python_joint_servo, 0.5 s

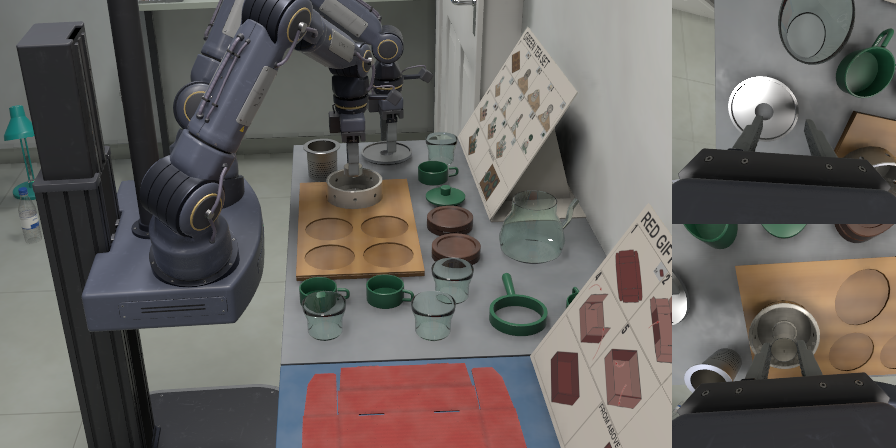R joints -45 47 5 91 -20 59 61, 368 118 85, 0 0 -100, 0 -100 0, 36. L joints 7 27 -3 100 -24 52 10, 460 303 53, 0 0 -100, 9 -100 0, 59. Torso joints 442. Base. Camera 264 -1587 871, 3 88 -48, 100 -6 -3
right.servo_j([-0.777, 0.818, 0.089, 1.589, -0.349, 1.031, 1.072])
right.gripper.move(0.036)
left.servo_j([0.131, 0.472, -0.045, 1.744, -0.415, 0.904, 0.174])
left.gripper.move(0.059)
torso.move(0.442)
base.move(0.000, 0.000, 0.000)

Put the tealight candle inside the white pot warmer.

right.servo_j([-0.769, 0.847, 0.079, 1.605, -0.358, 0.985, 1.074])
right.gripper.move(0.030)
left.servo_j([0.134, 0.516, -0.056, 1.745, -0.428, 0.863, 0.185])
